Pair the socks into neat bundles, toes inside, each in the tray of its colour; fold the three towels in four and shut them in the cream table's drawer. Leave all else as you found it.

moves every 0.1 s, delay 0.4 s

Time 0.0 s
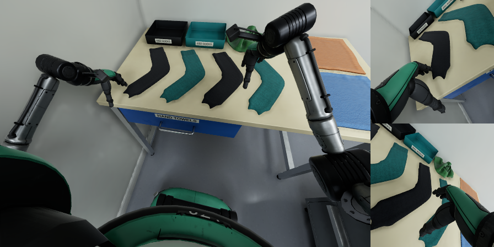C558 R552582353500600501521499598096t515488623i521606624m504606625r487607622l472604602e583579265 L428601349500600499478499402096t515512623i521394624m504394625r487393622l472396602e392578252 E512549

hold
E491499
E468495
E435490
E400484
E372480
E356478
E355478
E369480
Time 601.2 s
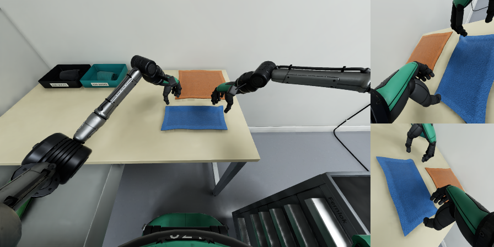C551 R538602359500600500438500579052t515514624i521580625m504580625r488581621l472582609e609529281 L486603371499600500438499422052t515487624i521420625m504420625r488419621l472417609e427576286 E500544

R483501482500482501500 L518501491500519499500
R480501482499482500500 L519501491500520499500
R478502483499482500500 L520502491500520500500
R477503483500482501500 L522503491500519500500
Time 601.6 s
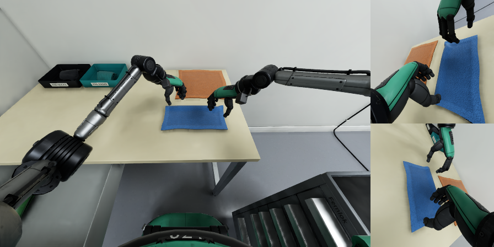C551 R535602351500600500420500560052t515514624i521580625m504580625r488581621l472582609e611530279 L490603368500600501419500441052t515487624i521420625m504420625r488419621l472417609e428574287 E500544

R475504483500482501500 L524504491500519500500
R474504484500483501500e487504512 L525504490500519500500
R475504486500484500500 L523504491500518500500
R478505487500486500500 L521504492500515500500
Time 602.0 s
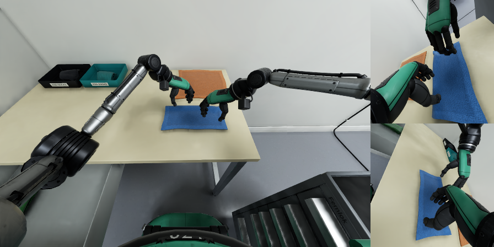C551 R527602344500600500408500538052t515514624i521580625m504580625r488581621l472582609e609533281 L497604365501600501406501466052t515487624i521420625m504420625r488419621l472417609e432573289 E500544

R482504490500489500500 L516505494500511500500
R487502494500493501500 L512503495500508500500
R494501496 L506501497
R498501498500499500500 L502500499500502500500
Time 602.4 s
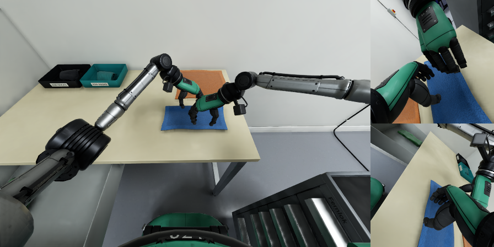C551 R517604338499600500401499515052t515514624i521580625m504580625r488581621l472582609e604535285 L507605361501600501400501491052t515487624i521420625m504420625r488419621l472417609e440570292 E500544

hold
hold
hold
B502500500
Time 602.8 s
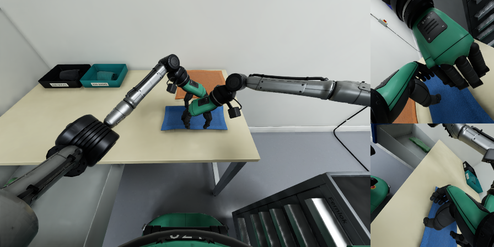C551 R512606334498600500400498504052t515514624i521580625m504580625r488581621l472582609e601537288 L512607359501600500400501503052t515487624i521420625m504420625r488419621l472417609e445568294 E500544

B509500500
B518500500
B526500500
B529500500
B528500500
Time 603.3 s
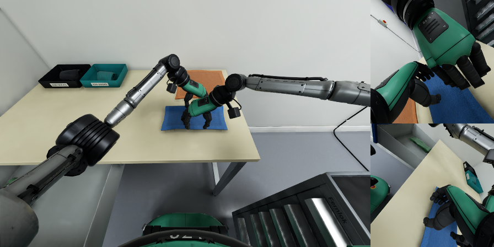C551 R512606334499600500400499504052t515514624i521580625m504580625r488581621l472582609e601537288 L512607360502600500400502504052t515487624i521420625m504420625r488419621l472417609e445568294 E500544

L500499499 B522500500
B512500500
hold
hold
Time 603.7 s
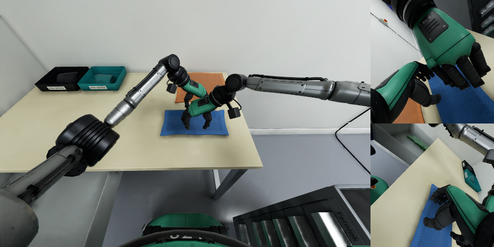C551 R512606334499600500400499504052t515514624i521580625m504580625r488581621l472582609e601537287 L512607360502600500400502504052t515487624i521420625m504420625r488419621l472417609e445568294 E500544

hold
hold
hold
R500500501
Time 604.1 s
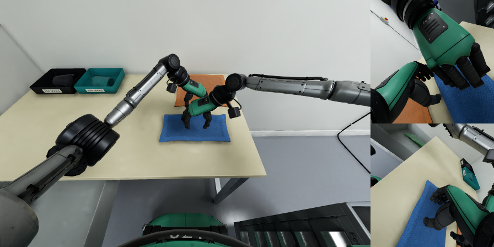C551 R512606334499600500400499504052t515514624i521580625m504580625r488581621l472582609e601537287 L512607359502600500400502504052t515487624i521420625m504420625r488419621l472417609e445568293 E500544

hold
hold
hold
hold
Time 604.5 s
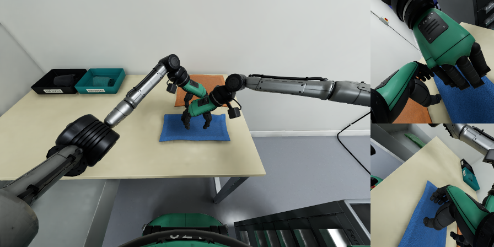C551 R511606334499600500400499504052t515514624i521580625m504580625r488581621l472582609e601537288 L512607360502600500400502504052t515487624i521420625m504420625r488419621l472417609e445568294 E500544

R499509500 L500509500
R498518499 L500518499
R498524498 L501525498
R498522499 L501522498
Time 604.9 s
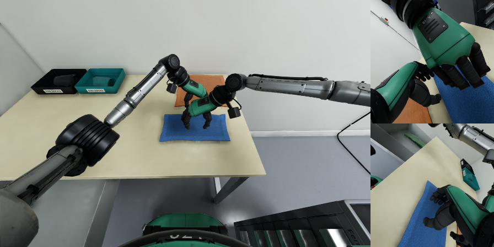C551 R511606334499600500400499504052t515514624i521580625m504580625r488581621l472582609e601537288 L512607360502600500400502504052t515487624i521420625m504420625r488419621l472417609e445568294 E500544

R499514500 L501514499500500500500
hold
R500500500 L500500500
hold
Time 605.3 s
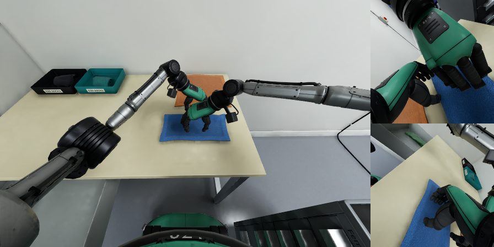C551 R511611334499600500400499504052t515514624i521580625m504580625r488581621l472582609e600539288 L512613359502600500400502504052t515487624i521420625m504420625r488419621l472417609e446570293 E500544

hold
R500504500 L500504500
R500509499 L500509500
R500512499 L500512499
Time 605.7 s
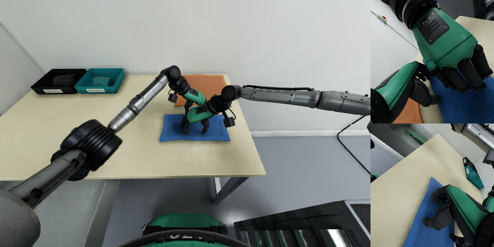C551 R511615334498600500400498504052t515514624i521580625m504580625r488581621l472582609e599541289 L512616359502600500400502504052t515487624i521420625m504420625r488419621l472417609e447571292 E500544

R500510500 L500511499
R500506500 L500507500
hold
Rm500501500
Li500499500
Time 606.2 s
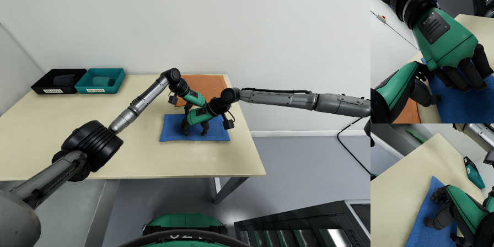C551 R511618334499600500400499504052t515514624i521580625m504580625r488581621l472582609e599543289 L512619359502600500400502504052t515487624i521420625m504420625r488419621l472417609e447572292 E500544

R500502500
Rt500505500i500495500m500496500r500495500l500496500 Lt500495500i500505500m500505500r500505500l500505500
L499503500
Rm500496500r500495500l500496500 Lr500505500l500505500
Rt500505500i500495500m500496500r500495500l500496500 Lt500495500i500505500m500505500r500505500l500505500
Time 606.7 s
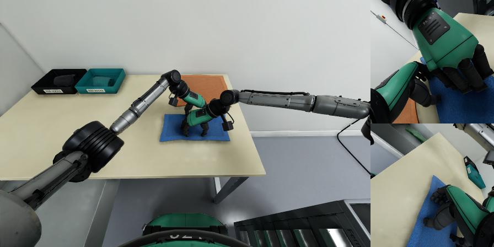C551 R510619334498600500400498504052t515513624i521580625m504580625r488581621l472582609e599544289 L513620359502600500400502504052t515487624i521420625m504420625r488419621l472417609e448572292 E500544

Ri500495500m500496500r500495500l500496500 Li500505500r500505500l500505500
Rt500504500m500496500r500495500l500496500 Lm500504500r500505500l500505500
Rt500504500i500495500m500496500r500495500l500496500 Lt501496500i500505500m500504500r500505500l500505500
Rt500504500i500495500m500496500r500495500l500496500 Lt501496500i500505500m500504500r500505500l500505500
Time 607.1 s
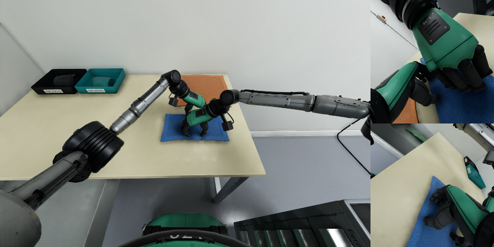C551 R510619334498600500400498504045t515516624i521576625m504576625r488576621l473578609e598544289 L513620359502600500400502504044t514484624i521424625m504425625r488424621l472422609e447572292 E500544

Rt500505500m500496500r500495500l500495500 Lt501496500i500505500m500504500r500505500l500505500
Rt500505500i500495500m500496501r500495500l500495500 Lt501495500i500505500m500504500r500505500l500505500
Rt500505500i500495500m500496501r500495500l500495500 Li500505500m500504500r500505500l500505500
Rt500505500i500495500m500496500r500495500l500495500 Lt500495500i500505500m500504501r500505500l500505500
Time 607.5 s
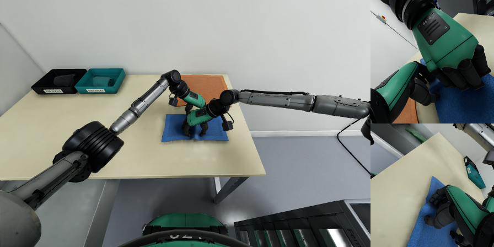C551 R510619334498600501400498504037t515519624i521571625m504571625r488570621l473573609e598544289 L513620359502600500400502504036t514481624i521429625m504429625r488430621l472429609e447572292 E500544

Rt500505500i500495500m500495500r500495500l500495500 Lt500495500i500506500m500504501r500505500l500505500
Rt500506500i500494500m500495500r500495500l500494500 Lt500495500i500506500m500504500r500505500l500505500
Rt500506500i500494500m500495500r500495500l500494500 Lt500495500i500506500m500505500r500505500l500505500
Rt500507500i500494500m500495500r500495500l500494500 Lt500494500i500507500m500505500r500505500l500505500
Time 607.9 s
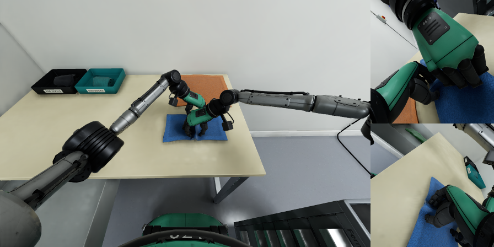C551 R510619334498600501400498504028t515523625i521566626m504566626r488563621l473567609e598544289 L513620359502600500400502504028t515477624i521435626m504434625r488437621l472435609e447572292 E500544

Rt500507500i500493500m500495500r500495500l500494500 Lt500494500i500507499m500505500r500505500l500505500
Rt500508499i500493499m500495500r500495500l500494500 Lt500493500i500508499m500506500r500505500l500505500
Rt500504499i500492499m500494500r500495500l500494500 Lt500497499i500508499m500506499r500505500l501505500
Ri500491499m500494500r500494500l500494500 Li500508499m500507499r500505500l501506500
